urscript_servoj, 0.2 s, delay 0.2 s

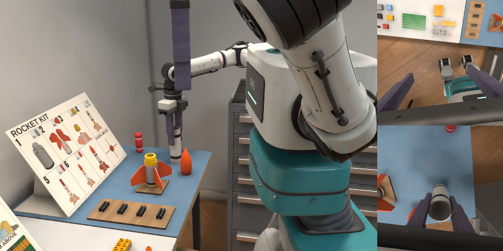R joints 63 88 -70 116 -94 84 60, 351 -427 93, 0 0 -100, -52 -85 0, 41. L joints 144 39 -90 99 -40 113 -109, 301 168 472, 0 0 -100, 0 -100 0, 128. Torso joints 347. Base. Camera 292 736 590, 0 -93 -35, -100 1 -3
servoj([1.1010, 1.5384, -1.2249, 2.0321, -1.6420, 1.4670, 1.0453]) # right
rq_move(173) # right
servoj([2.5076, 0.6725, -1.5753, 1.7202, -0.7061, 1.9809, -1.9022]) # left
rq_move(0) # left
set_torso([0.347])
set_base([0.000, 0.000, 0.0000])

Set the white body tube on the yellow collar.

servoj([1.1312, 1.5384, -1.1879, 2.0404, -1.6113, 1.5272, 1.0505]) # right
rq_move(200) # right
set_base([0.000, 0.000, -0.0003])
